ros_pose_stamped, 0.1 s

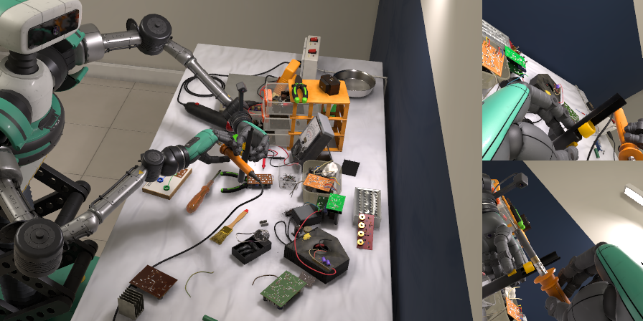R 593 15 193, 74 32 -59, 23 70 68, 12, tips 21 38 123, 21 67 127, 4 63 127, -12 54 121, -27 57 109. L 627 104 140, -21 -98 -2, -98 21 7, 19, tips 15 -29 124, 24 -63 126, 6 -62 126, -9 -41 64, -22 -39 58. Base. Camera 787 -1329 1181, -10 80 -59, 99 15 4
right_pose: {position: {x: 0.5925, y: 0.0147, z: 0.1929}, orientation: {x: 0.256, y: 0.853, z: 0.294, w: 0.347}}
right_gripper: {position: 0.0119}
right_thumb: {thumb_x: 0.0215, thumb_y: 0.0380, thumb_z: 0.1229}
right_index: {index_x: 0.0210, index_y: 0.0673, index_z: 0.1270}
right_middle: {middle_x: 0.0037, middle_y: 0.0625, middle_z: 0.1265}
right_ring: {ring_x: -0.0123, ring_y: 0.0543, ring_z: 0.1212}
right_little: {little_x: -0.0271, little_y: 0.0567, little_z: 0.1087}
left_pose: {position: {x: 0.6275, y: 0.1038, z: 0.1404}, orientation: {x: 0.469, y: -0.537, z: 0.422, w: 0.560}}
left_gripper: {position: 0.0190}
left_thumb: {thumb_x: 0.0145, thumb_y: -0.0289, thumb_z: 0.1244}
left_index: {index_x: 0.0239, index_y: -0.0633, index_z: 0.1256}
left_middle: {middle_x: 0.0062, middle_y: -0.0625, middle_z: 0.1256}
left_ring: {ring_x: -0.0094, ring_y: -0.0405, ring_z: 0.0636}
left_little: {little_x: -0.0217, little_y: -0.0392, little_z: 0.0576}
base: {forward: 0.0000, left: 0.0000, turn_left: 0.000}

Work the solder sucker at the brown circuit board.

right_pose: {position: {x: 0.6016, y: 0.0166, z: 0.1873}, orientation: {x: 0.262, y: 0.854, z: 0.220, w: 0.392}}
right_gripper: {position: 0.0004}
right_thumb: {thumb_x: 0.0219, thumb_y: 0.0584, thumb_z: 0.1142}
right_index: {index_x: 0.0202, index_y: 0.0513, index_z: 0.1222}
right_middle: {middle_x: 0.0039, middle_y: 0.0583, middle_z: 0.1248}
right_ring: {ring_x: -0.0123, ring_y: 0.0524, ring_z: 0.1202}
right_little: {little_x: -0.0270, little_y: 0.0567, little_z: 0.1087}
left_pose: {position: {x: 0.6453, y: 0.1209, z: 0.1418}, orientation: {x: 0.514, y: -0.480, z: 0.454, w: 0.547}}
left_gripper: {position: 0.0040}
left_thumb: {thumb_x: 0.0149, thumb_y: -0.0319, thumb_z: 0.1239}
left_index: {index_x: 0.0235, index_y: -0.0613, index_z: 0.1248}
left_middle: {middle_x: 0.0061, middle_y: -0.0608, middle_z: 0.1251}
left_ring: {ring_x: -0.0095, ring_y: -0.0406, ring_z: 0.0634}
left_little: {little_x: -0.0215, little_y: -0.0392, little_z: 0.0575}
